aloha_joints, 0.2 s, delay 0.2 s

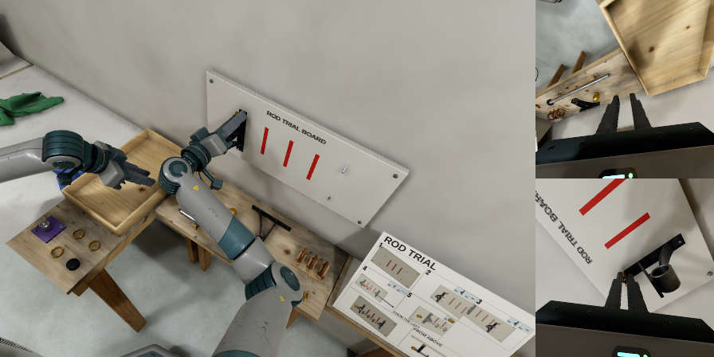R joints 49 7 -65 98 -38 -83 24, 772 10 380, 99 -14 0, 10 68 -73, 12. L joints 31 47 -42 127 42 -78 29, 578 206 196, 51 -28 -81, 48 88 0, 25. Torso joints 910. Base. Camera 180 -244 951, 60 14 -79, 39 -91 14
[0.544, 0.821, -0.731, 2.223, 0.732, -1.360, 0.508, 0.19, 0.852, 0.122, -1.142, 1.708, -0.668, -1.449, 0.421, 0.09, 0.910, 0.000, 0.000, 0.000]

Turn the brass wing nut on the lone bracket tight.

[0.544, 0.820, -0.732, 2.222, 0.731, -1.360, 0.508, 0.19, 0.703, 0.032, -0.932, 1.709, -0.778, -1.309, 1.061, 0.34, 0.910, 0.000, 0.000, 0.000]
